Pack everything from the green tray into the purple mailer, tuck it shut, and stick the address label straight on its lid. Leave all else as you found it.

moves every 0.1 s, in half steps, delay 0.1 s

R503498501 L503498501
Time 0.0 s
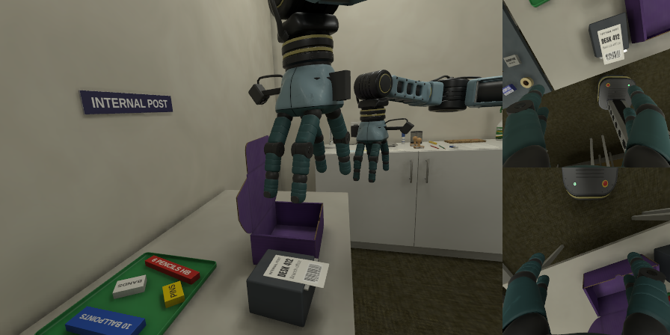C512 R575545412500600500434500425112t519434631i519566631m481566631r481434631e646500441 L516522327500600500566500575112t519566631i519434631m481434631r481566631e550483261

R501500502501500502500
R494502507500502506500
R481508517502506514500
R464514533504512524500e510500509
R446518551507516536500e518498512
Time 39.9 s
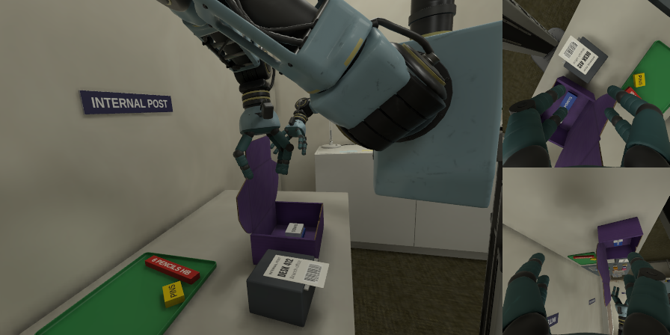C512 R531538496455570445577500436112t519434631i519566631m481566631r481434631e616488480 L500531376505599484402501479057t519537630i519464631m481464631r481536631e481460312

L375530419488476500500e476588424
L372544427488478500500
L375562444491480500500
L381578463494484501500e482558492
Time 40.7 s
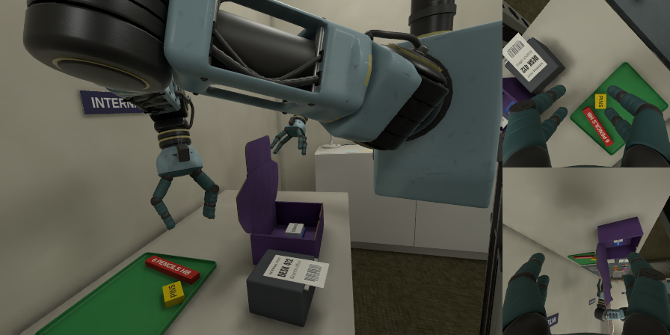C512 R531538496455570445577500436112t519434631i519566631m481566631r481434631e616488480 L460550360511597478409502459057t519537630i519464631m481464631r481536631e473484300

L430606527e476544559
L445588521e481542552
L466558512e488526536
L482530505
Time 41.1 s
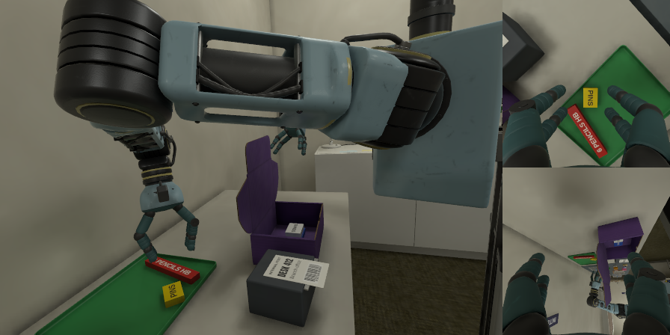C512 R530538496455570445577500436112t519434631i519566631m481566631r481434631e616488480 L449567365511597478409501459057t519537630i519464631m481464631r481536631e469491309

hold
hold
hold
hold
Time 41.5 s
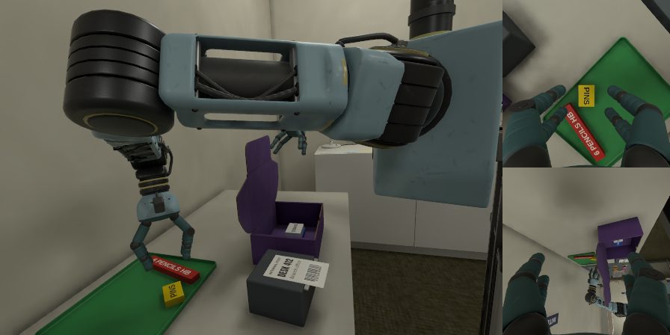C512 R531538496455570445577500436112t519434631i519566631m481566631r481434631e616488480 L448569365510597478409500459057t519537630i519464631m481464631r481536631e469491310

L501518497t500498501i500503500m500503500r500497500
L501538497t500494500i500509499m500509499r500491499
L500558496t500498500i500503500m500503500r500497500
L500568496t500493499i500510499m500510499r500490499
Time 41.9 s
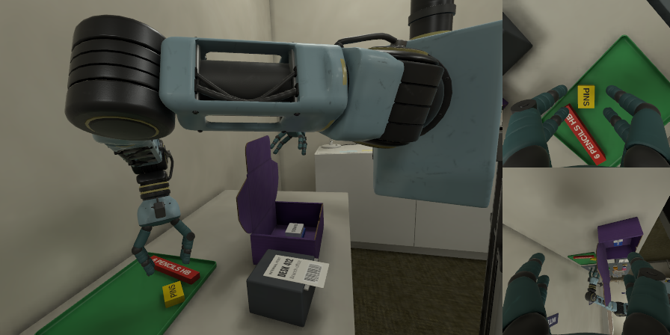C512 R531538496455570445577500436112t519434631i519566631m481566631r481434631e616488480 L448574365510597478409500459048t519533631i519469631m481469630r481531630e469493311

L500566496501500502500t500501501i500497501m500497501r500503501
L500560496t500501501
L501550497
L501542497t500501500i500497500m500497500r500503500
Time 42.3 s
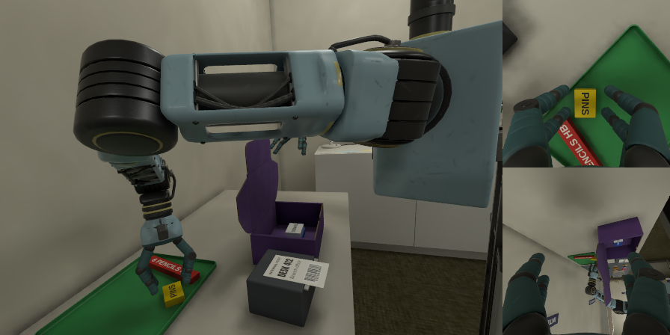C512 R531538496455570445577500436112t519434631i519566631m481566631r481434631e616488480 L447584365510597478409500459050t519533631i519467631m481467631r481533631e468497313

L501538497
L502534499
L502524499
hold
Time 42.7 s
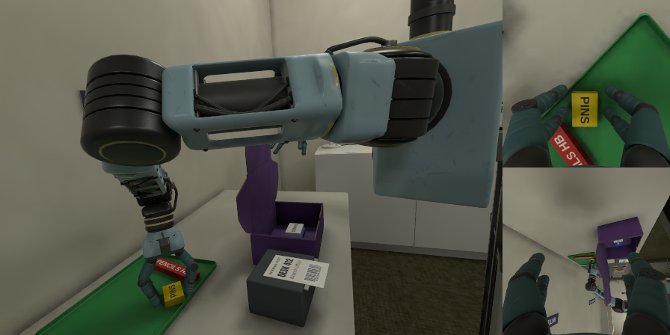C512 R531538496455570445577500436112t519434631i519566631m481566631r481434631e616488480 L447590365510597478409500459051t519534631i519466631m481466631r481534631e468499315

hold
hold
Lt500494500i500506500m500506500r500494500
L501500497t500498500i500502500m500502500r500498500
Lt500495499i500508499m500508499r500492499
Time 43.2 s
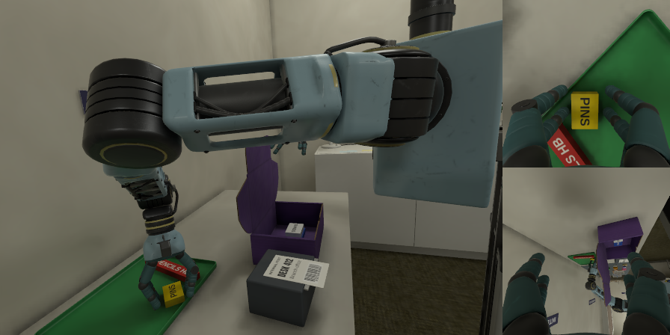C512 R531538496455570445577500436112t519434631i519566631m481566631r481434631e616488480 L447591365510597478409500459050t519533631i519467631m481467631r481533631e468500315

Lt500495500i500505500m500505500r500495500
Li500505500m500505500r500495500
Lt500495500i500500501m500504500r500496500
Lt500499500i500501500m500501500r500499500
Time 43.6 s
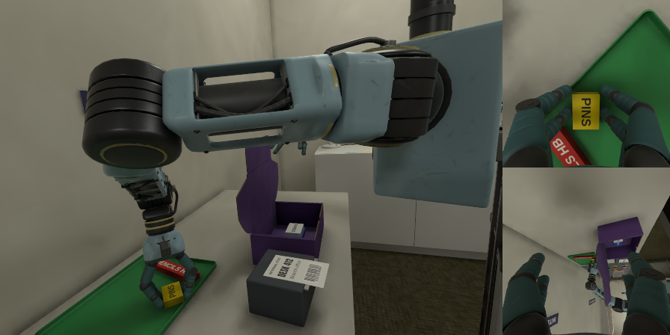C512 R531538496455570445577500436112t519434631i519566631m481566631r481434631e616488480 L447591365510597478409500459037t519526631i519472631m481473631r481527631e468500315

Lt500496499i500507499m500507499r500493499
Lt500493498i500514496m500513497r500487497
Lt500490497i500518495m500517495r500483495
hold
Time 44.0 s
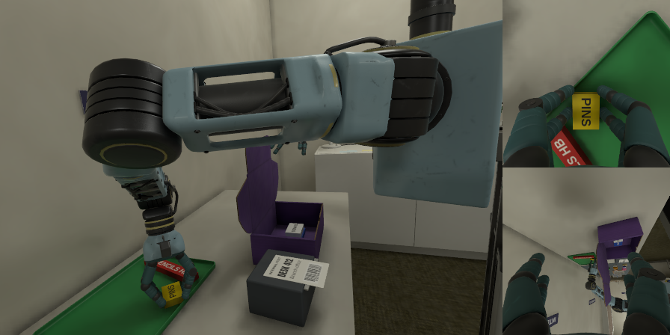C512 R531538496455570445577500436112t519434631i519566631m481566631r481434631e616488480 L447591365510597478409500459026t519521630i519478630m481474631r481526631e468500315

Li500508497
L502496499t500501500i500501500m500514496r500487496
L502478499t500504501i500495502m500510497r500490497
L502456499t500506502i500492503m500508498r500493498
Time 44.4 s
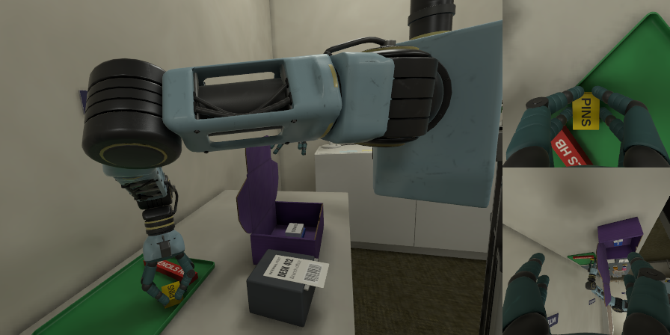C512 R531538496455570445577500436112t519434631i519566631m481566631r481434631e616488480 L447590365510597478409500459012t519517628i519488627m481474631r481525631e468499314

L502434499t500506502i500490503m500504499r500496499
L502420499m500505499r500495499
L503422498t500501500i500498500m500508498r500492498
L502430499t500496499i500505498m500512497r500488497
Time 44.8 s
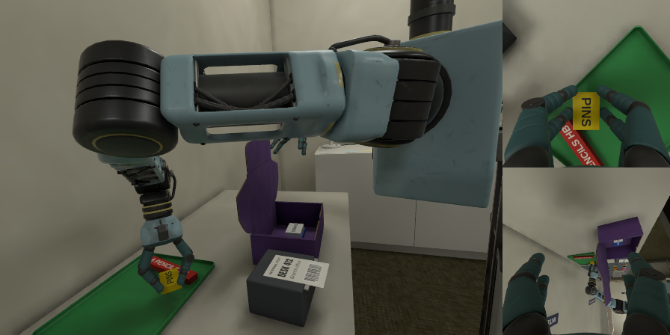C512 R531538496455570445577500436112t519434631i519566631m481566631r481434631e616488480 L447579365509597479409500459026t519522630i519480630m481474631r481526631e468495311

L501454497t500494498i500508497m500514496r500485496
Lt500494498i500509497m500516495r500484495
hold
Lt500499500i500502500m500514496r500486496
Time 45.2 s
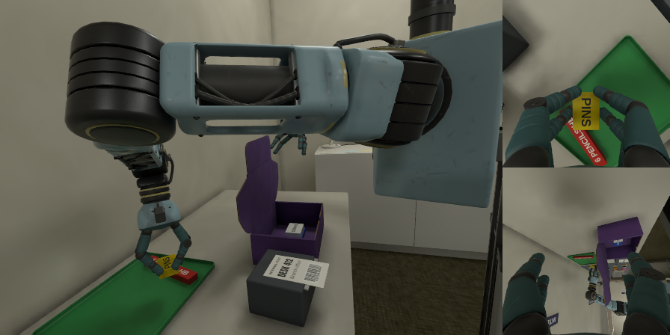C512 R531538496455570445577500436112t519434631i519566631m481566631r481434631e616488480 L447573365510597478409500459012t519516628i519488627m481475631r481525631e469493309

Lt500507503i500490504m500504501r500497501
Lt500507503r500496501
Lm500505500
Lm500506500r500494500
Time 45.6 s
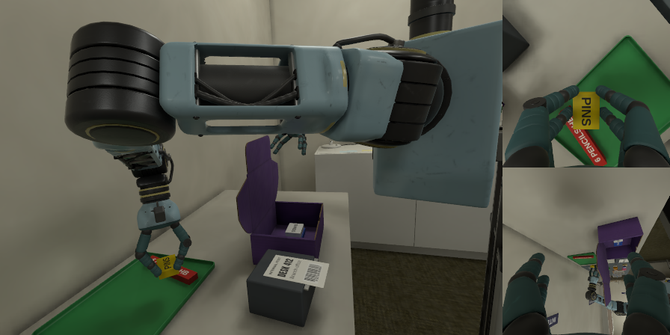C512 R531538496455570445577500436112t519434631i519566631m481566631r481434631e616488480 L447573365510597478409500459026t519522631i519480631m481474632r481526632e469493309

Lm500507499r500493499
L509480500500502500500r500492498
L519454501500506500500i500499500m500508498r500491498
L534420504499512503500m500509498
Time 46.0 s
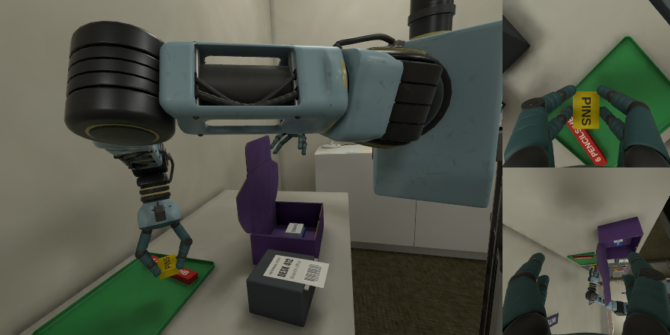C512 R530538496455570445577500436112t519434631i519566631m481566631r481434631e616488480 L448571365509597478408500460028t519522631i519478631m481474632r481526632e469493309

L545392507499516503500r500490497
L554374507497518504500m500510497
L558366509497520504500m500511497r500489497
L568370510497520502500r500489497e511452496
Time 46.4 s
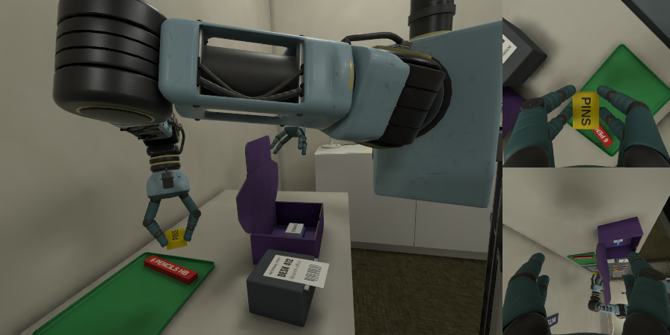C512 R531538496455570445577500436112t519434631i519566631m481566631r481434631e616488480 L456553366505597477405498469028t519522631i519478631m481474632r481526632e471487305

L578374514497520502500m500512496r500488497e512450505
L593388519497520502500m500513496e511450515
L609404524497520502500r500487496e509452525
L624426529498518501500m500514496e507454537
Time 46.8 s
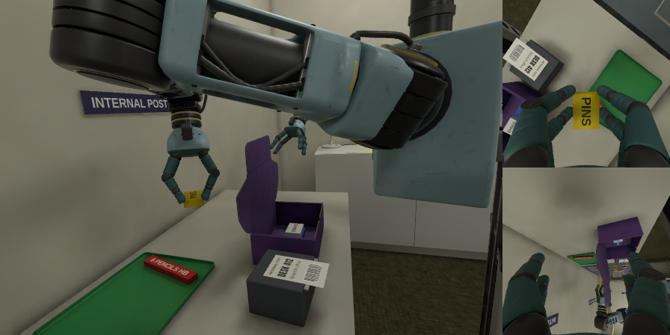C512 R531538496455570445577500436112t519434631i519566631m481566631r481434631e616488480 L467536369501597476402496478028t519522631i519478631m481474632r481526632e472481305

L633446533498516501500r500486496e507456549
L639468535498514501500m500515496e507458562
L642486538497514499500r500485495e510458575
L642508545497514499500m500516495r500484495
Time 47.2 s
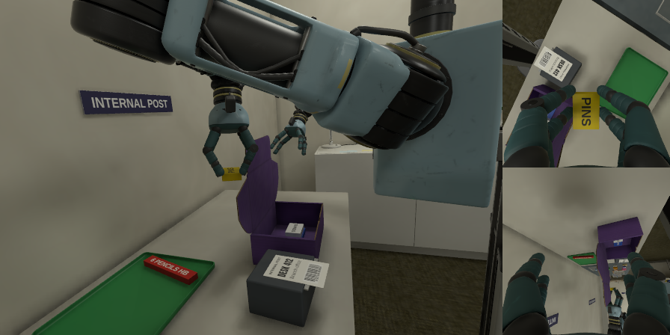C512 R531538496455570445577500436112t519434631i519566631m481566631r481434631e616488480 L491527375496597475401493489028t519522631i519478631m481475632r481525632e474472315

L638524551498518501500
L623548560498522501500m500517495r500484495
L608570566498528501500r500483495
L578594571498532501500m500518494
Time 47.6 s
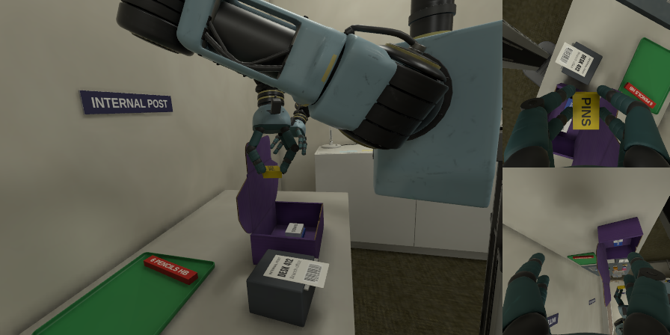C512 R531538496455570445577500436112t519434631i519566631m481566631r481434631e616488480 L511533384492596473400491500029t519522631i519478631m481475632r481525631e477468334

L553610574499536503500r500482495
L529622573499536503500m500519494
L514628570500536504500m500519494r500481494
L506630563500534504500m500520494
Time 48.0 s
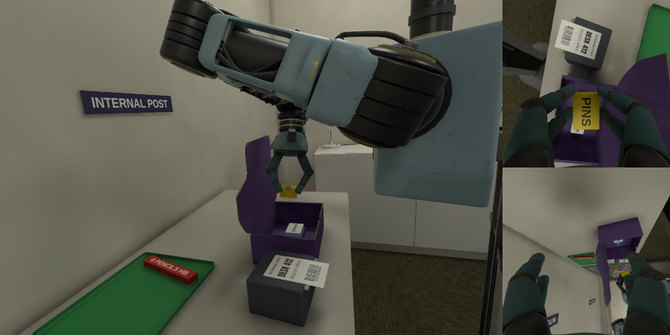C512 R531538496455570445577500436112t519434631i519566631m481566631r481434631e616488480 L517551396485595473402490519029t519522631i519478631m481475631r481525631e481475353

L501628552502530503500r500480494
L498622538501522502500m500521493
L497618523r500479493
L497602511503506501500r500478493
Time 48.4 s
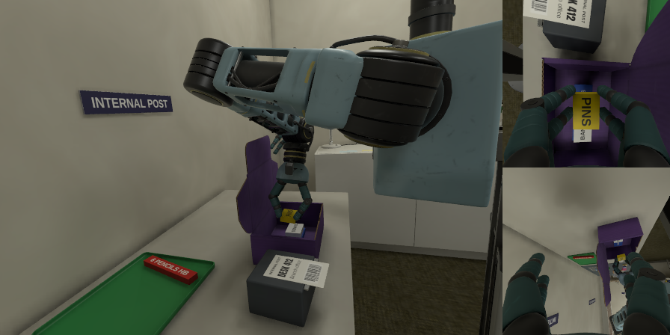C512 R531538496455570445577500436112t519434631i519566631m481566631r481434631e616488480 L517571404480595475406489532029t519522631i519478631m481475631r481525631e485485364

L497584504m500522493
L498564501r500477493
L499550498m500523492
L501534497r500477492
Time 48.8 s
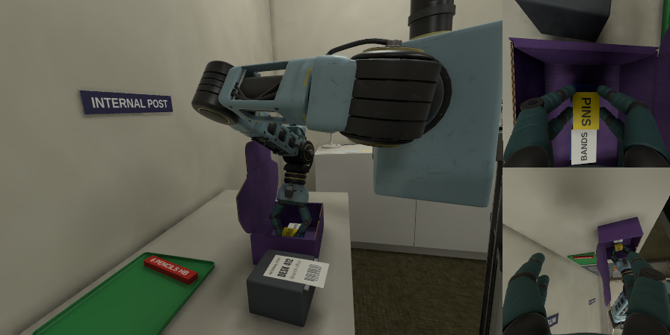C512 R531538496455570445577500436112t519434631i519566631m481566631r481434631e616488480 L516584405479595476406488533029t519522631i519478631m481475631r481525632e486492367

Lt500503500i500497500m500521493r500479493
Lt500512500i500489500m500512495r500488495
Lt500511500i500489500m500510495r500490495
Lm500509496r500491496
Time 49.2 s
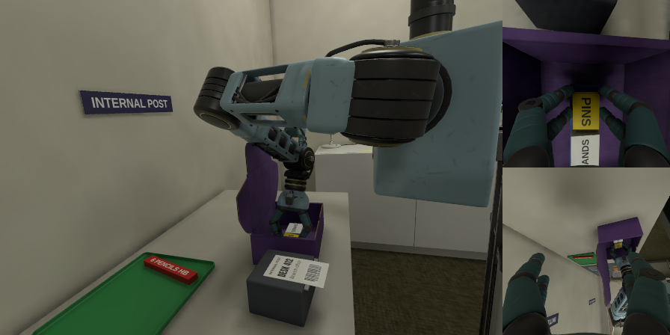C512 R531538496455570445577500436112t519434631i519566631m481566631r481434631e616488480 L516586405479595476406488533040t519529631i519473631m481475631r481525631e486493368

Lm500507497r500493497
Lm500506498r500494498
Lm500505498r500496498
Lm500503499r500497499
Lm500502499r500498499
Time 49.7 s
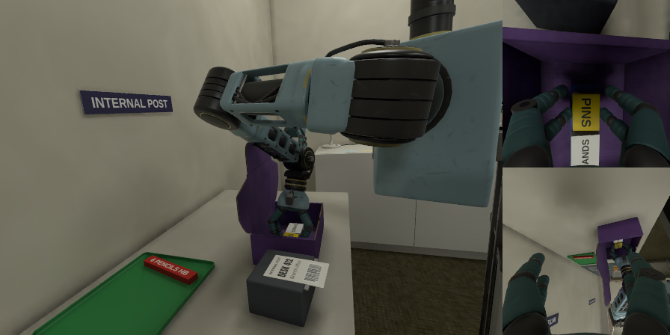C512 R531538496455570445577500436112t519434631i519566631m481566631r481434631e616488480 L516586405479595476406488533051t519534631i519467631m481474630r481526630e486493368

Lm500501500r500499500
Lm500499500r500501500
Lm500498500r500502500
Lm500497501r500503501
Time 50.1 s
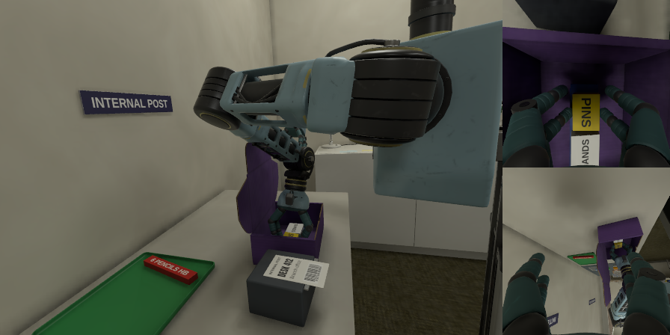C512 R531538496455570445577500436112t519434631i519566631m481566631r481434631e616488480 L516586405479595476406488533051t519534631i519467631m481473630r481527630e486493368

Lm500496501r500504501
Lm500495501r500505501
hold
Lr500503500
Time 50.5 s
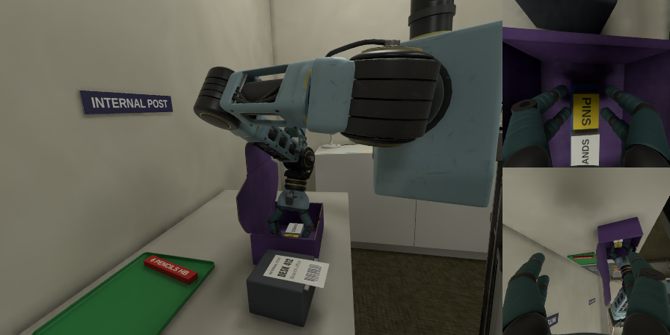C512 R531538496455570445577500436112t519434631i519566631m481566631r481434631e616488480 L516586405479595476406488533051t519534631i519467631m481469631r481531631e486493368

L501492497m500498500
L501472497e501480497
L503442496t500499500i500502500m500502500r500498500
L506408490502496499500t500495499i500508499m500508499r500492499
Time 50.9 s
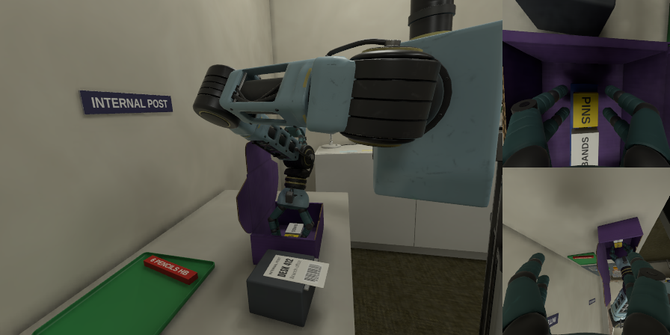C512 R531538496455570445577500436112t519434631i519566631m481566631r481434631e616488480 L516582405479595477406488533051t519534631i519467631m481467631r481533631e486491367

L512384480503490501500t500499500i500502500m500502500r500498500
L516368468504482500500t500499500
L522364458504476500500
L523362451506470499500
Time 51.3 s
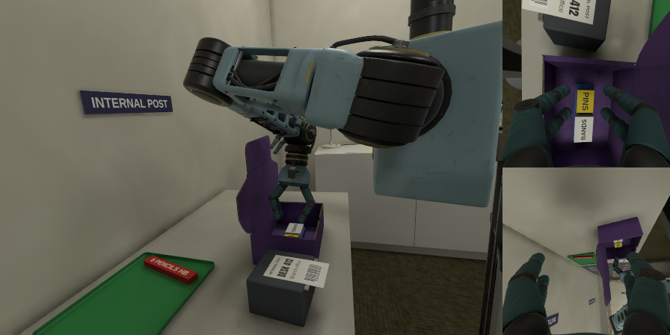C512 R531538496455570445577500436112t519434631i519566631m481566631r481434631e616488480 L519563401481596478404487526046t519532631i519469631m481470631r481530631e483479360

L516364447506466499500
L497368442509462500500
L474374437509458500500
L445388434509454500500
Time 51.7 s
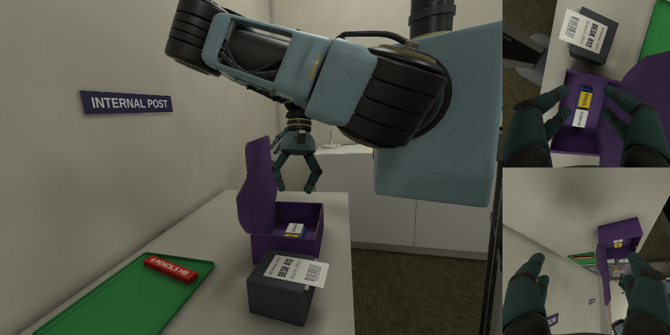C512 R531538496455570445577500436112t519434631i519566631m481566631r481434631e616488480 L519541393486597480401486506046t519532631i519469631m481469631r481531631e480469346

L418404436511452499500
L396424437511452499500
L382440440511452499500
L372456443509454500500e486522377
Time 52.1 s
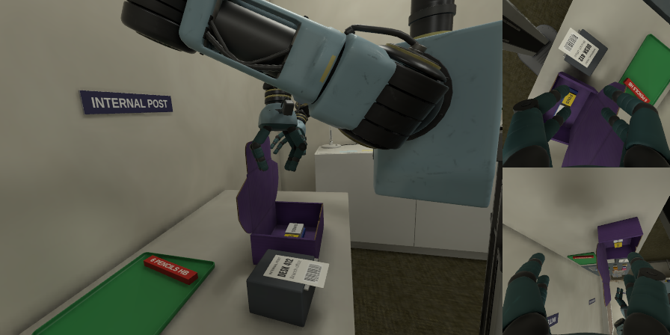C512 R531538496455570445577500436112t519434631i519566631m481566631r481434631e616488480 L507529384491598483402488482046t519532631i519469631m481469631r481531631e477467329

L365470447509454500500e493530392
L360484454509456500500e497534408
L357500465510454501500
L358522476510454501500
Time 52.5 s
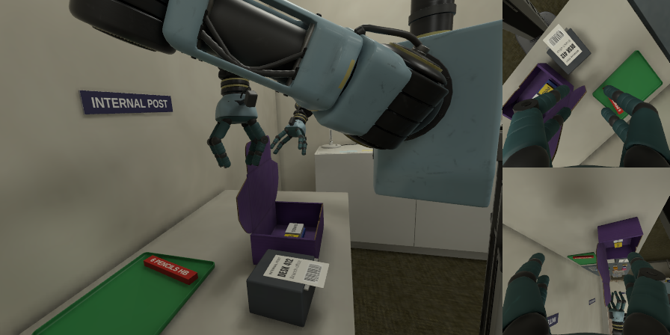C512 R531538496455570445577500436112t519434631i519566631m481566631r481434631e616488480 L483524376497599488411491455046t519532631i519469631m481469631r481531631e475473307

L362542490510456501500
L372564505510458501500
L384582519508462502500
L398600531508466502500
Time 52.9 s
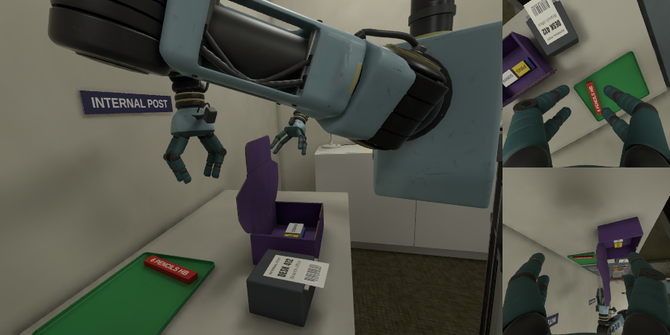C512 R531538496455570445577500436112t519434631i519566631m481566631r481434631e616488480 L462532377500600493424495435046t519532631i519469631m481469631r481531631e473479305

L410610541508470502500
L421616547508474502500
L427618550506476503500e482534567
L432620551506476503500
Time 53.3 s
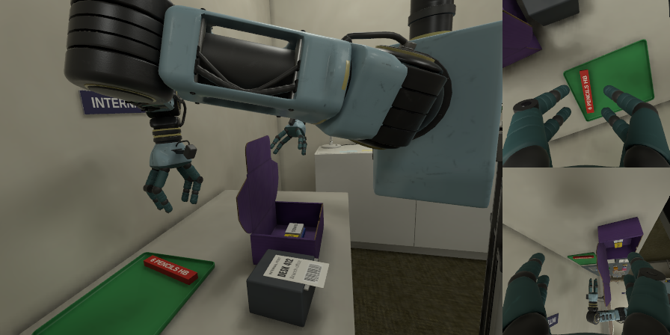C512 R531538496455570445577500436112t519434631i519566631m481566631r481434631e616488480 L449550384501600496435498424046t519532631i519469631m481469631r481531631e470485313

L436616549506478503500
L445602545506480503500
L455582534505484502500
L472552520
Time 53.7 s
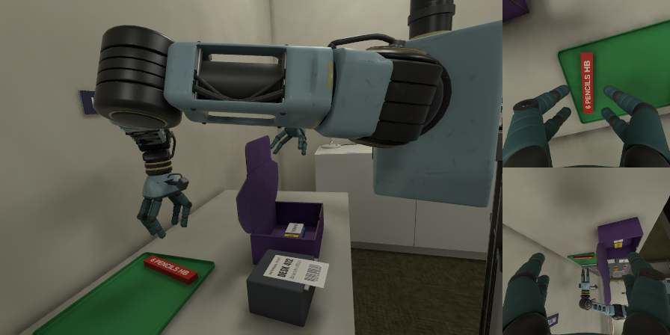C512 R530538496455570445577500436112t519434631i519566631m481566631r481434631e616488480 L439567392501600499444499417046t519532631i519469631m481469631r481531631e468491324

hold
hold
hold
hold
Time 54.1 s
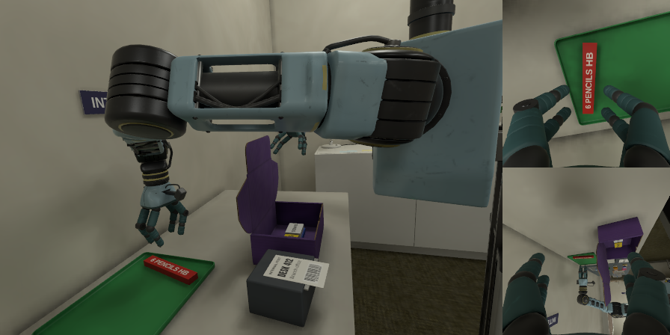C512 R531538496455570445577500436112t519434631i519566631m481566631r481434631e616488480 L437570393500600500446500416046t519532631i519469631m481469631r481531631e468493326

L496520497501500502500
L493540495
L491558496501500502500
L493562495
